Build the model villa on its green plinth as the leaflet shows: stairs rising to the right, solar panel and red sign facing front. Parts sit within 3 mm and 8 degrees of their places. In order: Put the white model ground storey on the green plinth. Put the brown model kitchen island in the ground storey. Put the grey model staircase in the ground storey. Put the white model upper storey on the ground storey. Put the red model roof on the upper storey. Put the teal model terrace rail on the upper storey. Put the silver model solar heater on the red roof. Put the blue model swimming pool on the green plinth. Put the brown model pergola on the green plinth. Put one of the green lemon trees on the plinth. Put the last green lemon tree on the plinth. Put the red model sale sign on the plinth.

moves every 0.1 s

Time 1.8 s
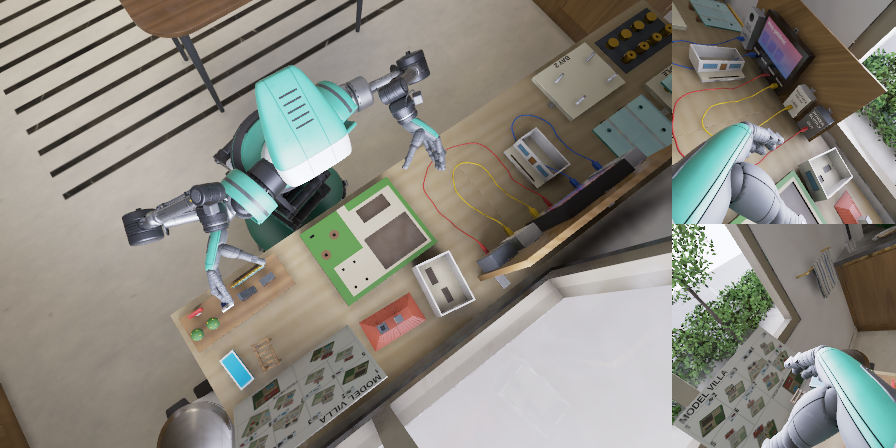C575 R448732278573541445438505422096t515488623i521606624m504606625r487607622l472604602e366769321 L565755362495543410405471491096t515512623i521394624m504394625r487393622l472396602e569782462

hold
R499496501 L499496501
R497488502499500499500e499491496 L498487502499500499500e501495494
R496479503e497481494 L497477502e501489491
R496472503e496472494 L496470502e499483490
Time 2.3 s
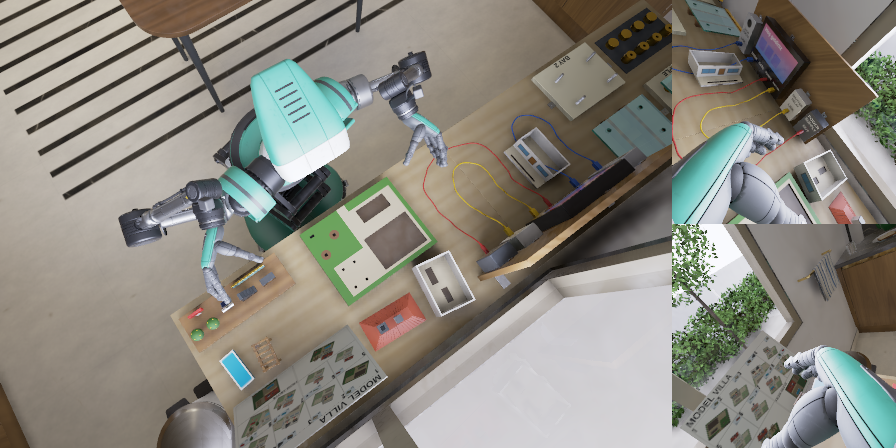C575 R447726279573540444438505422096t515488623i521606624m504606625r487607622l472604602e365765320 L564748362496542410404472492096t515512623i521394624m504394625r487393622l472396602e569780460

R498472502e497468495 L498472502e499482490
R500474500e497470496 L500475500e497482493
R502479500e496473496 L501481499e495483499
R502481499e497475496 L501482499e494483500
R501481499e498475495 L501482499e495485497
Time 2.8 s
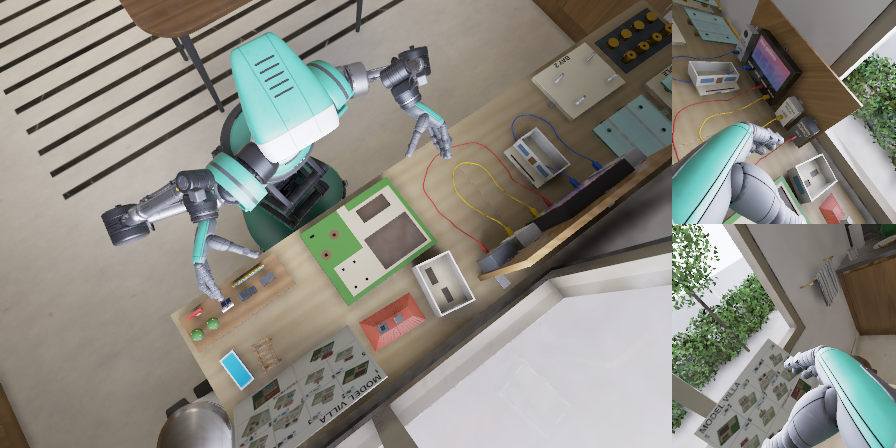C575 R447714279573540444438506422096t515488623i521606624m504606625r487607622l472604602e363750318 L564736362495542410404472492096t515512623i521394624m504394625r487393622l472396602e568771457

R502483498e499477493 L502485498501500500500e495488496
R503490498500500501500e500483490 L503492497501500501500e494493497
R504498498e502493490 L503499498e497501496
Re503499494
R501501499501500500500
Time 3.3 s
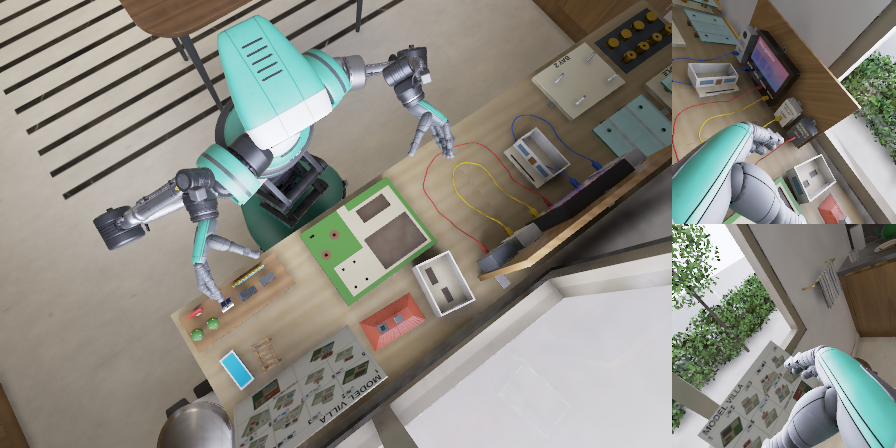C575 R448711278573541445438505422096t515488623i521606624m504606625r487607622l472604602e364743314 L565734362495543410405471491096t515512623i521394624m504394625r487393622l472396602e566769456

hold
hold
B500502498
B502511491
B504525480
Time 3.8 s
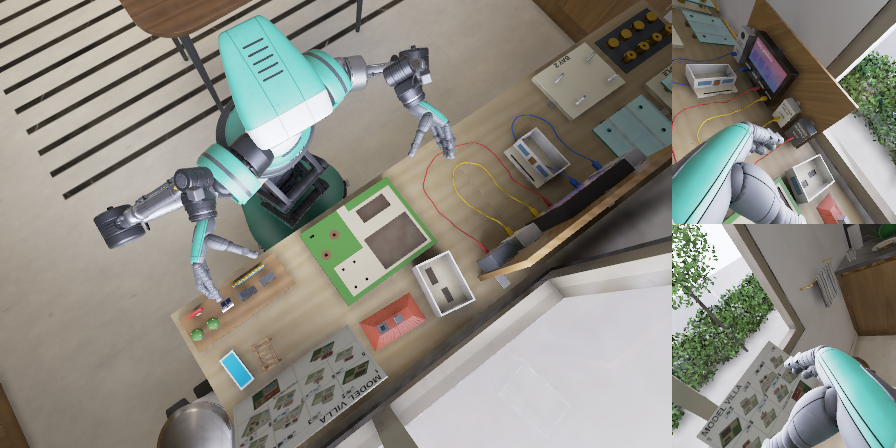C575 R447711279572541444436506423096t515488623i521606624m504606625r487607622l472604602e364743316 L565733361494544410404472493096t515512623i521394624m504394625r487393622l472396602e567768455

B507540467
B510551458
B512559452
B513561450
B512559451
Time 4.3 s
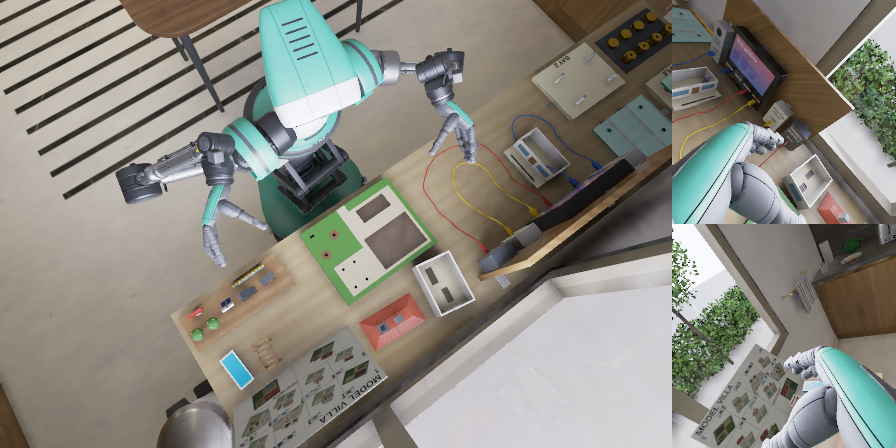C575 R450710298562541433425506434096t515488623i521606624m504606625r487607622l472604602e372743344 L580734360480543412405471508096t515512623i521394624m504394625r487393622l472396602e594768452

B511553456
B509544463
B506531474
B503516487
hold
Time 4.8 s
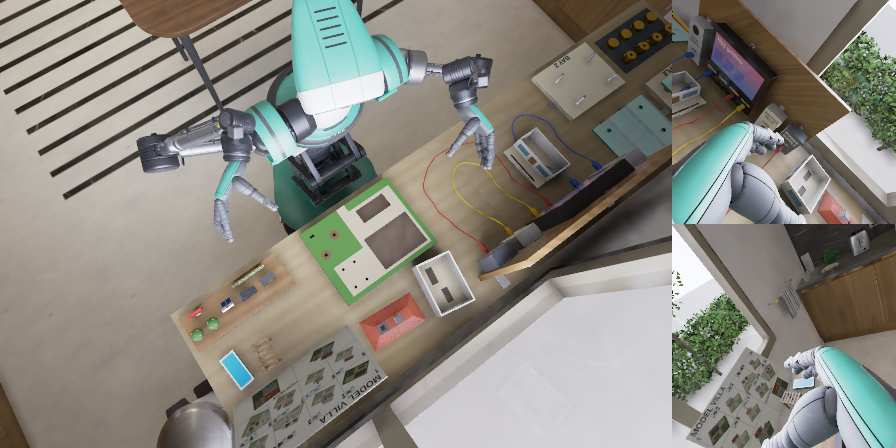C575 R454710308555541427419505442096t515488623i521606624m504606625r487607622l472604602e382743365 L589734357471543414406471517096t515512623i521394624m504394625r487393622l472396602e614768447

hold
hold
hold
hold
hold
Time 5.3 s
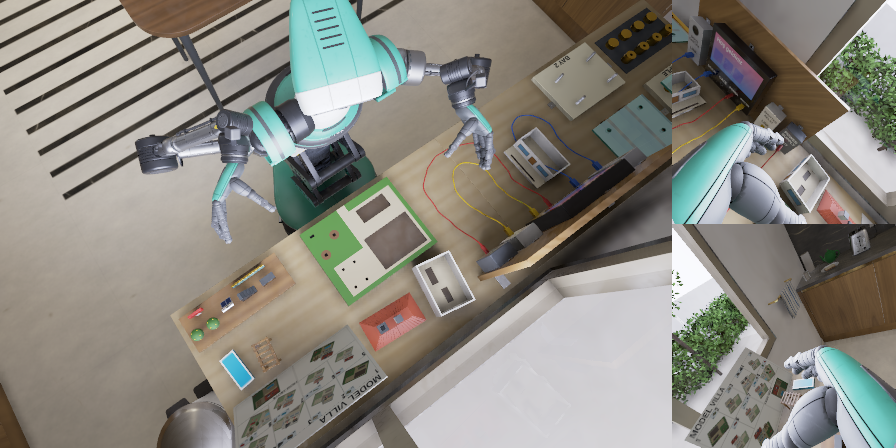C575 R453710308555541427419506442096t515488623i521606624m504606625r487607622l472604602e382743365 L588734357471543414406471517096t515512623i521394624m504394625r487393622l472396602e614768447

hold
hold
hold
hold
hold
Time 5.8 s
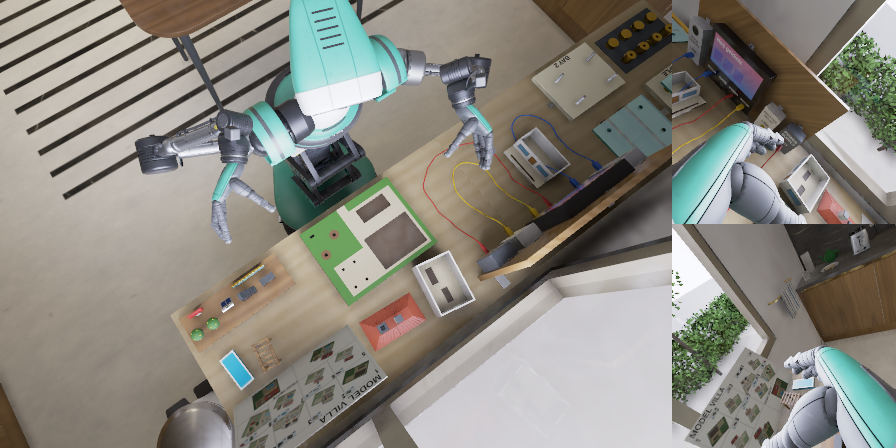C575 R453710308555541427419506442096t515488623i521606624m504606625r487607622l472604602e382743365 L588734357471543414406471517096t515512623i521394624m504394625r487393622l472396602e614768447

Re502504490
Re505506482
Rt500501501i500499501m500498500r500498500l500499501e506507479
R504503495501498499500t500507501i500493501m500493500r500493500l500495503 L506498501
R510507489503495498500t500511501i500488501m500488500r500488500l500492504 L513494504
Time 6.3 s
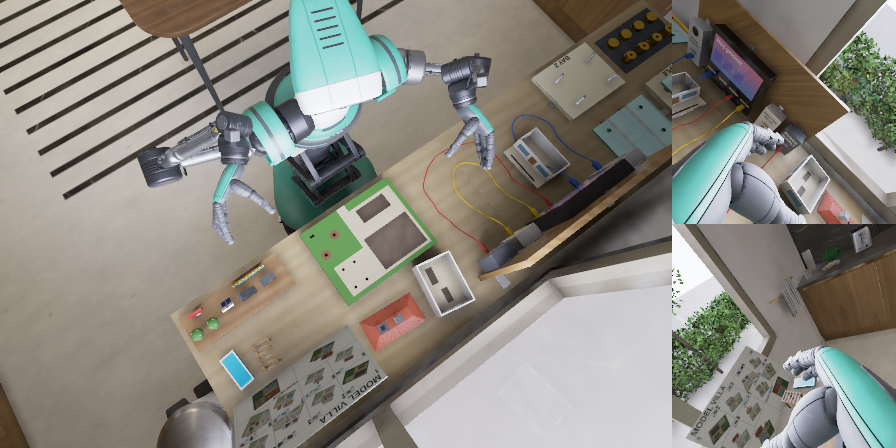C575 R454711307557541429420507440093t515493624i521600625m504602625r488602622l472601604e384746357 L589733357471543415406471517096t515512623i521394624m504394625r487393622l472396602e614768447

R517512481506492497500t500515501i500486501m500488500r500488500l501492504 L521490508
R522517474509489495500t500513500i500488500m500488500r500488500l501492504e512517472 L527487513
R528522469511487494500t500512500i500489500m500488500r500488500l500492503e511516475 L530489522
R532526467512486493500t500513500i500490500m500488500r500488500l500491502e507510486 L529493532
R534526469512488493500t500513500i500489500m500488500r500488500l500488501 L525498540
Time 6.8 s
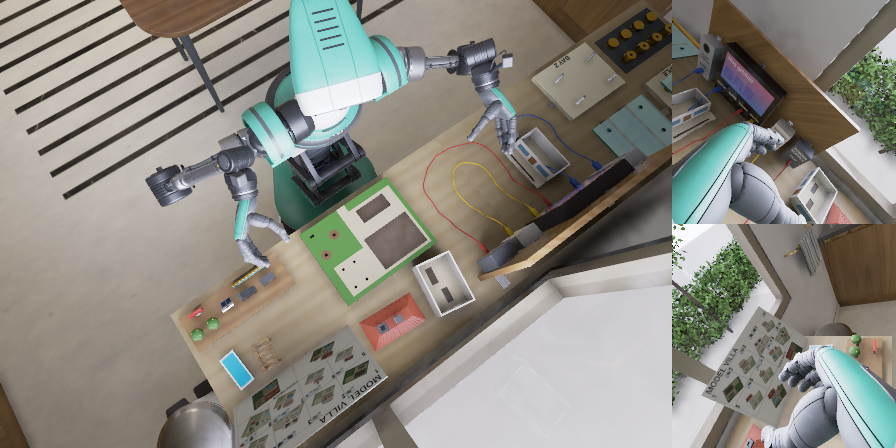C575 R466721294572545448434524429057t515511624i521583626m504584625r488583622l472588609e388752347 L602728365471543415406471517096t515512623i521394624m504394625r487393622l472396602e613768459

R535527472512489493500t500511500i500488500m500488500r500488500l500488500 L519506542e489516538
R538527473512491494500t500501500i500499500m500496500r500494500 L513509537e491528517
R541528473512492495500t500507499i500495499m500497499r500494500l500493500 L511512532
R543529474512493496500t500501500i500496500m500497500r500497500l500498500e538524461 L509510526
R544529477511494498500t500503500i500495500m500496500l500497500e538520467 L506508520e495519499
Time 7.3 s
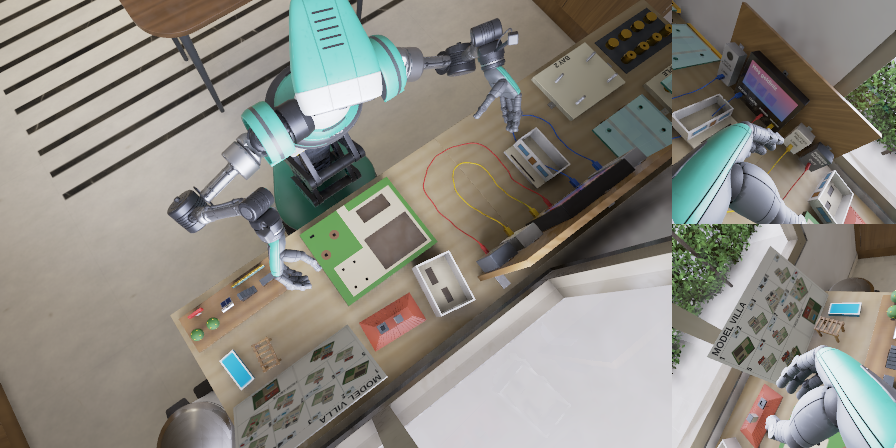C575 R489737279584546473450547427034t515522624i521571625m504572625r488571622l472574609e401761331 L610733385471543414406471517096t515512623i521394624m504394625r487393622l472396602e609780468

R544527480510496499500t500505499m500499500l500498500e540516471 L502504512e497508503
R545527482509498501500t500499500m500499500l500499500 L500501506
R546527483508499503500t500503500i500497500m500499500l500499500
R547527484507499504500t501510498i500493498m500496499
R547527486506500506500t500500501i500501500m500499500
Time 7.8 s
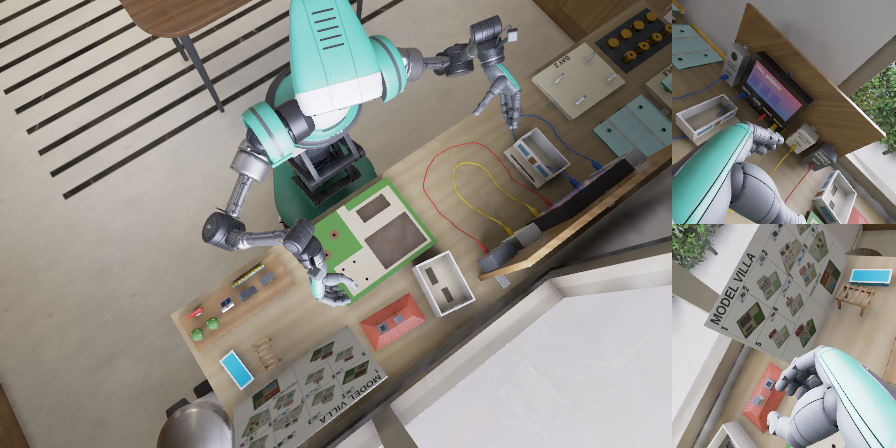C575 R510751271583553483451556433026t515527624i521567625m504570625r488571622l472573609e423768317 L610734387472543414406471517096t515512623i521394624m504394625r487393622l472396602e608783469

R547528488504501507500 L500499500
R547527489502502508500t499494501i500504501
R548527491500503510500
R549526493498504512500e549494496
R550526496496504512500e550492499
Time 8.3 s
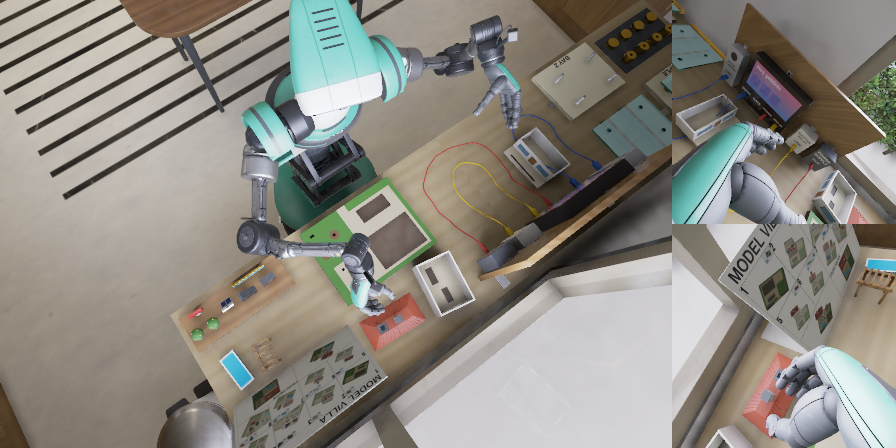C575 R537768266571568482439547437031t515524624i521570625m504570625r488571622l472572609e448768313 L610733387472543415406471517096t515512623i521394624m504394625r487393622l472396602e608782469

R551525501494505513500e552492503
R551527505492506514500e556493508
R548526511491508515500e556493513
R544525516490509514500
R538524521489511512500
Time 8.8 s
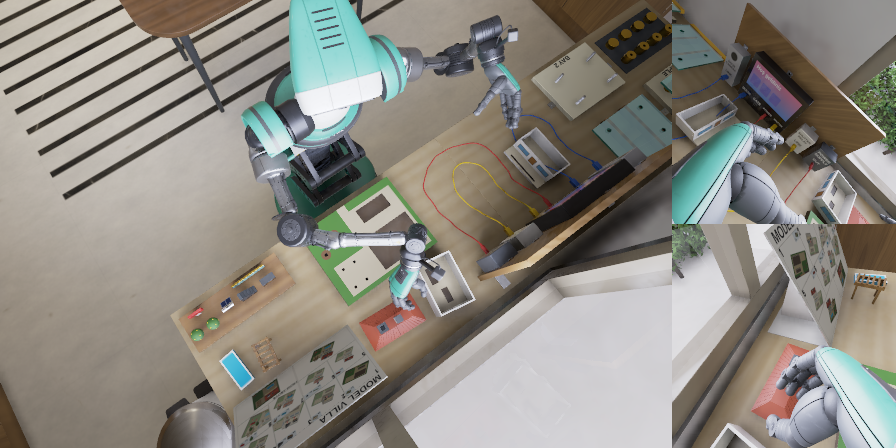C575 R561782270549580465422521440031t515524624i521570625m504570625r488570622l472572609e476765317 L610734387472543415406471517096t515512623i521394624m504394625r487393622l472396602e608782469

R533523525489513511500
R526521527489513508500
R520518528490512506500
R513515524492510504500
R508511518495508502500e519499516
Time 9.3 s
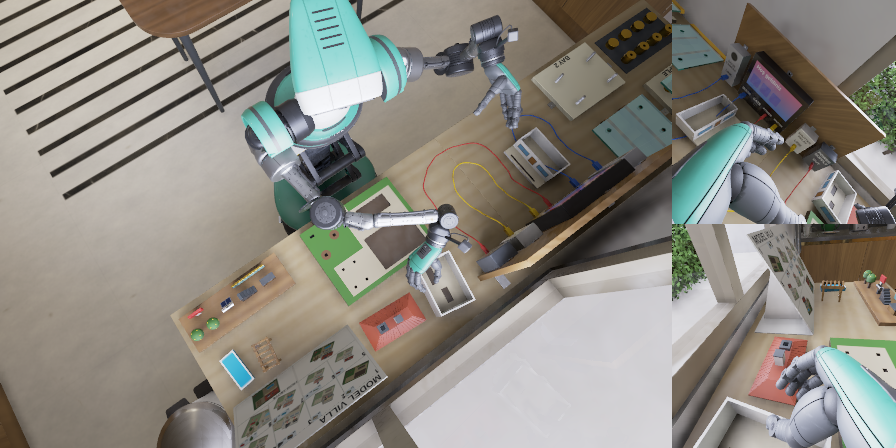C575 R572792283529577443410501456031t515524624i521570625m504570625r488570622l472572609e497766330 L610734387472543415406471517096t515512623i521394624m504394625r487393622l472396602e608782469

R504506510497505501500e510496509
hold
hold
R499500500
hold
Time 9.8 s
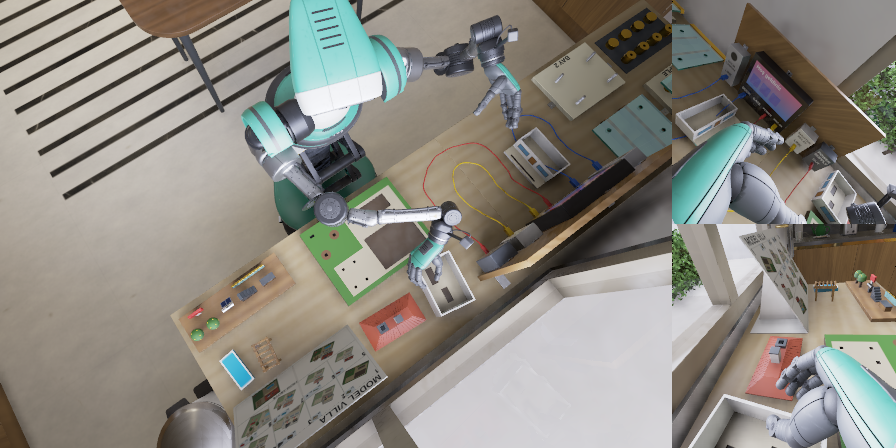C575 R572792284527576441409500458031t515524624i521570625m504570625r488570622l472572609e500765332 L610734387471543415406471517096t515512623i521394624m504394625r487393622l472396602e608782469

hold
R500506498501500500500e501499500
R501513495501501501500e502498502
R502520493501501501500e504498504
R502523493501501501500e505501505
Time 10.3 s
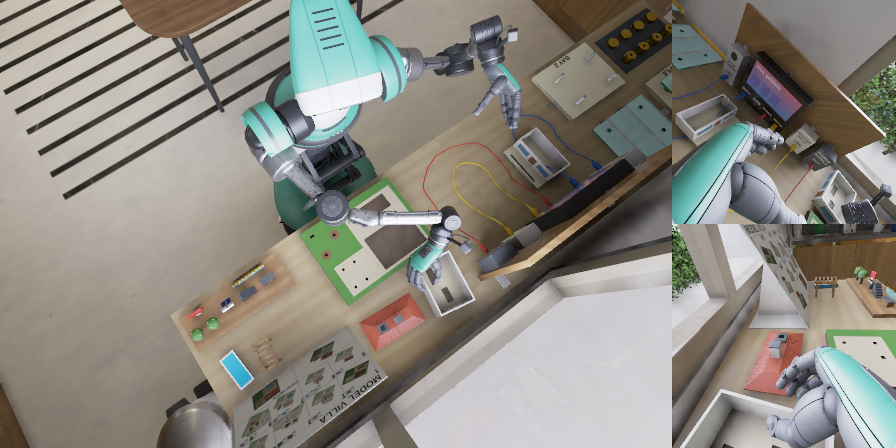C575 R573799282526577442409500459031t515524624i521570625m504570625r488570622l472572609e501765333 L610734387471543415406471517096t515512623i521394624m504394625r487393622l472396602e608782469

R503521493e505503506
R502519494501500500500
R502515495
R501512496
R501506498
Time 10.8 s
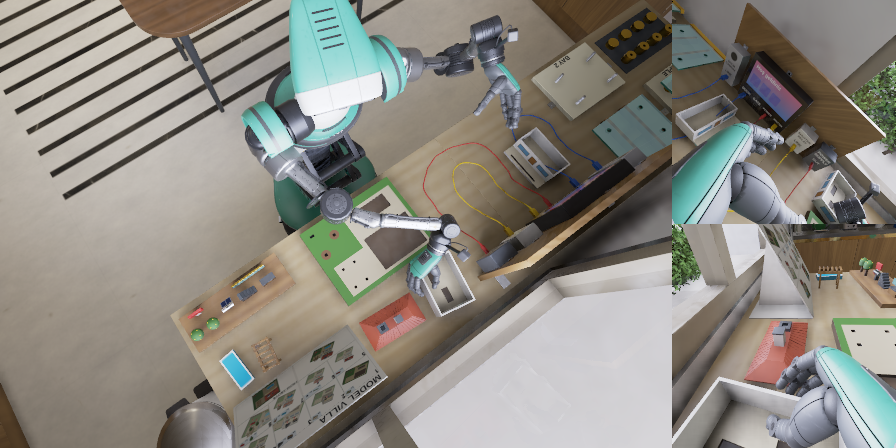C575 R574807279525578443409500460031t515524624i521570625m504570625r488570622l472572609e503768335 L610734387471543415406471517096t515512623i521394624m504394625r487393622l472396602e608782469

hold
hold
Rt500503500i500497500m500498500r500497500l500497500
Rt500505500i500495500m500495500r500495500l500495500
R500500500t500505500i500495500r500495500l500495500
Rt500505500i500494500m500495500r500495500l500495500
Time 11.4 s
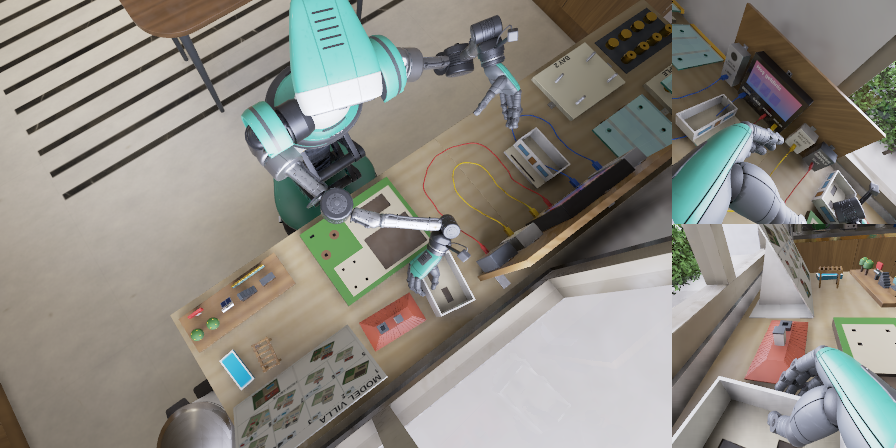C575 R574807279525578443408500460022t515528624i521565626m504565625r488565622l472567609e503768336 L610734387471543415406471517096t515512623i521394624m504394625r487393622l472396602e608782469

Rt500504500i500494500m500495500r500495500l500495500
Rt500504500i500494500m500495500r500495500l500495500
Rt500504500i500494500m500495500r500495500l500494500
Rt500504500i500494500m500495500r500495500l501494500
Rt500504500i500494500m500495500r500495500l501494500
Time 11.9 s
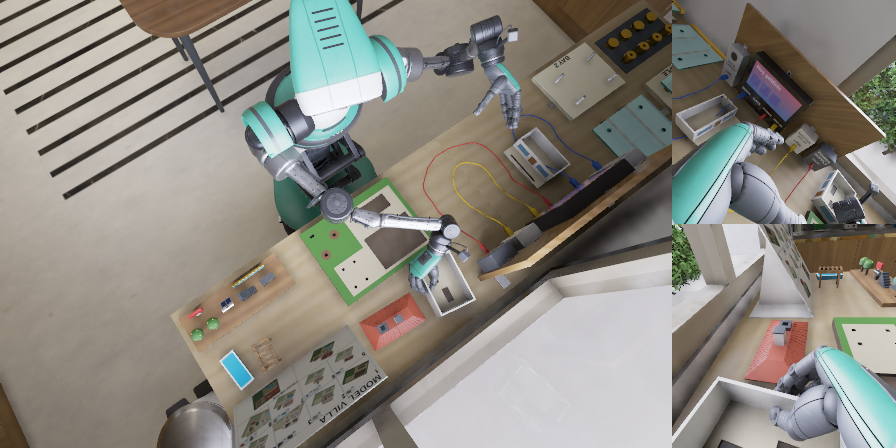C575 R574807279525578443409500460007t515534624i521556626m504557625r488558622l472559609e503768336 L610734387471543415406471517096t515512623i521394624m504394625r487393622l472396602e608782469

Rt500505500i500500499m500495500r500494500l500494500
Rt500505500i500501499m500495500r500494500l500495500
Rt500501500i500498500m500499500r500495500l500496500
Rt501512496i499491498m500498498r500497499l500496500
Rt502523490i499485495m500495497r501495498
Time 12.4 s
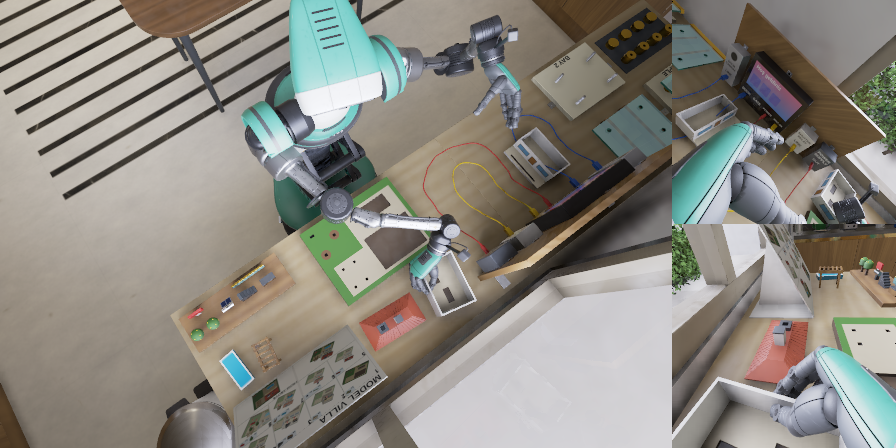C575 R574807279525578443409500459001t515537625i521553626m504553625r487552622l472552610e503768336 L610734387471543415406471517096t515512623i521394624m504394625r487393622l472396602e608782469

Rt504530485i499483492m500493496r501494497
Rl501498499
Rt503529486i499482492m501493497l501498499
Rr501496498
Ri500481492
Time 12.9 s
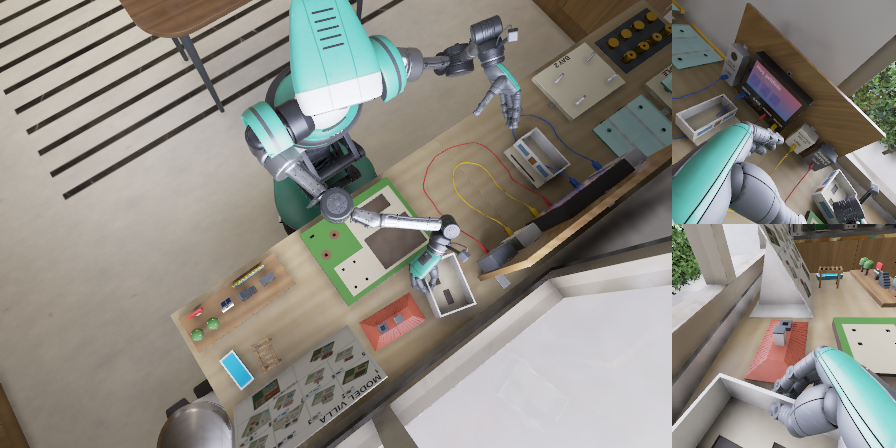C575 R574807279525578443409500460000t517538624i525552626m504552624r488551621l473549609e503768336 L610734387471543415406471517096t515512623i521394624m504394625r487393622l472396602e608782469

Ri495483492
hold
hold
R500498501
hold
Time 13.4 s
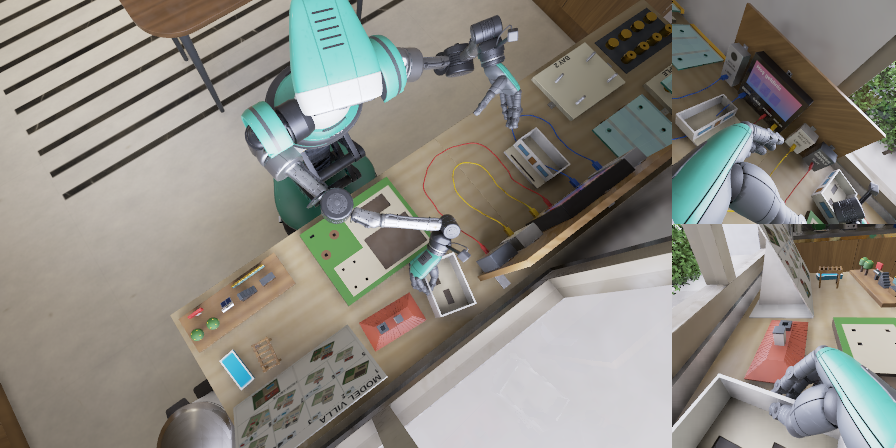C575 R574807279525578443409500460000t517537624i524552626m504552624r488551621l473549609e503768336 L610734387471543415406471517096t515512623i521394624m504394625r487393622l472396602e608782469

Rt501530486i495483492r500498499l501499500
R499499500
hold
R499499500500499499500
R499498500500496499500
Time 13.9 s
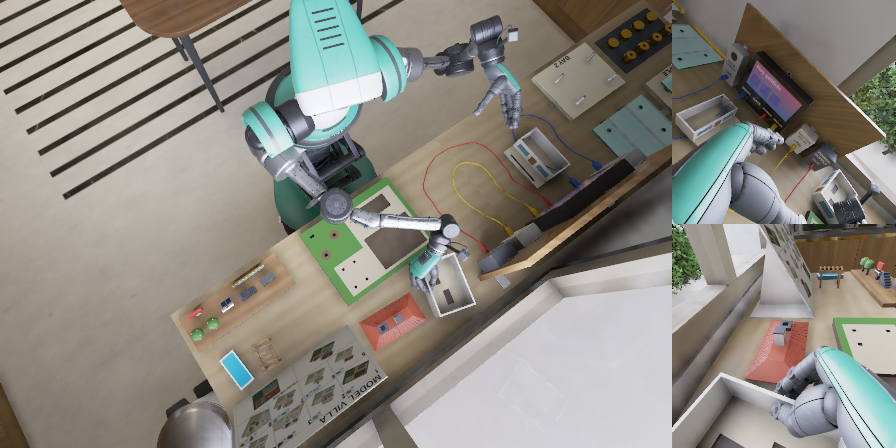C575 R574807280526578443409500459000t516538624i522552626m504552624r487551621l473549609e503768335 L610734387471543415406471517096t515512623i521394624m504394625r487393622l472396602e608782469

R498498499501493498500
R498497499502491497500
R498492500502492497500
R499484500501493497500
R500480500500495498500
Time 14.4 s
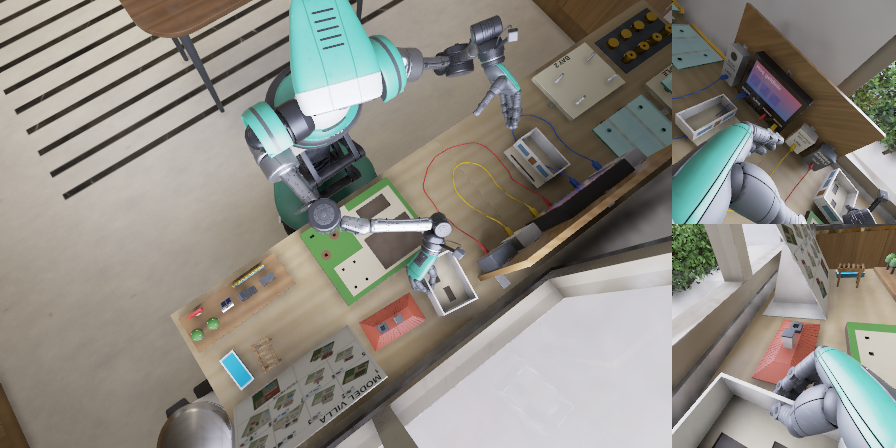C575 R574803279537577448415505447000t516538624i522552626m504552624r487551621l473549609e495767328 L610734387471543415406471517096t515512623i521394624m504394625r487393622l472396602e608782469

R500480500
R500486501
hold
R500498500
Rt501530486i498481492m500495498l501499499
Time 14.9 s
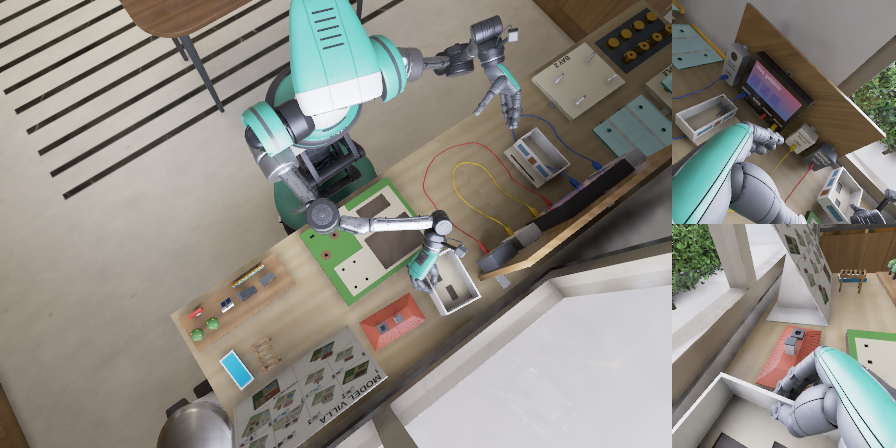C575 R574798279537577449416505446000t516538624i521552626m504552624r487551621l473549609e494765327 L610734387471543415406471517096t515512623i521394624m504394625r487393622l472396602e608782469

hold
R499497500500498499500
R498493500501495499500
R495488500501490499500e482493487
R493485501500486500500e475492484
